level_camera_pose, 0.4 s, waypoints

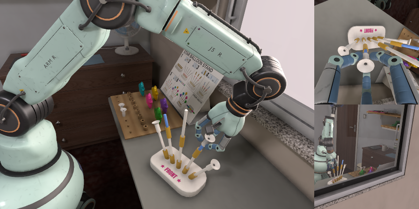R 162 414 433, -29 94 21, -19 -27 94, 18, tips 0 -18 147, 14 8 146, -14 8 146. Base. Camera 652, 2 56 83, 100 -3 0
R540604358471594521481473594018t500500500i500500500m500500500 B500500500

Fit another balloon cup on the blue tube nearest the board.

R541603358472594521481473594042t500489500i511506500m488506500
